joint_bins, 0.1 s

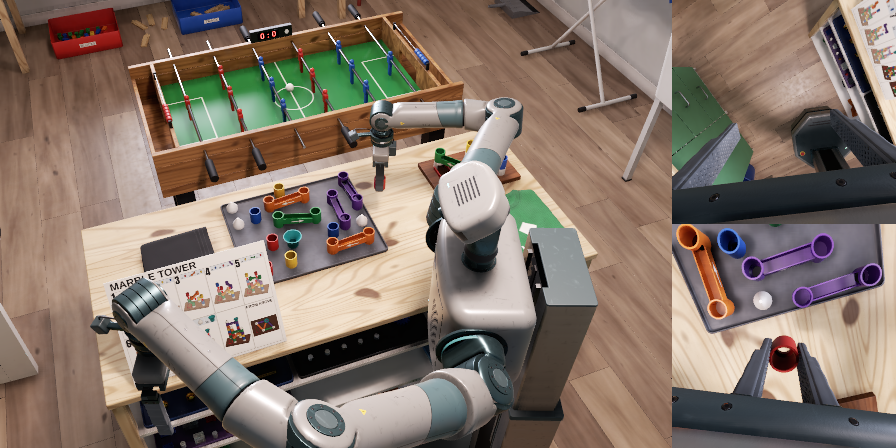R joints 99 119 -105 113 -96 84 -2, 227 -691 140, 1 1 -100, -5 -100 -1, 34. L joints 131 36 -114 81 121 -97 40, 628 271 501, 0 0 -100, 0 -100 0, 128. Torso joints 736. Base. Camera 295 916 1610, 3 -70 -72, -100 -3 -2

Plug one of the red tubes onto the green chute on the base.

126 133 132 117 130 129 112 49 128 128 128 127 128 127 128 255 127 128 128 128
